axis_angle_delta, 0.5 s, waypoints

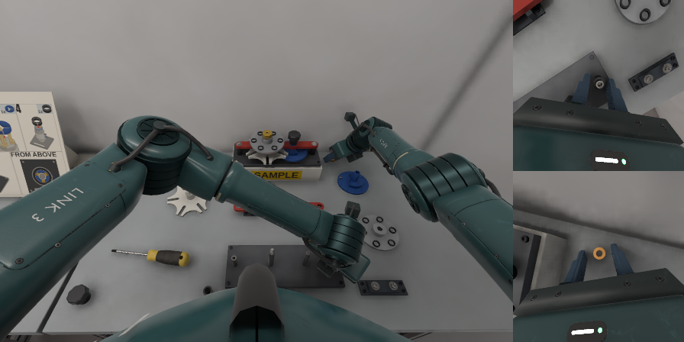R 712 -266 17, 46 23 -86, 45 -89 0, 44. L 337 -176 36, 24 -22 -95, -69 -73 -1, 30. Base. Head 0 46. Camera 111 1 565, 70 0 -72, 0 -100 0

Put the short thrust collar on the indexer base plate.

right position: -0.1 0.0 -0.3; rotation: -0.58 -0.71 0.39 0.2; gripper: 0.0
left position: -0.1 0.0 4.4
base: 0.0 0.0 0.0
head: 0.1 -0.1
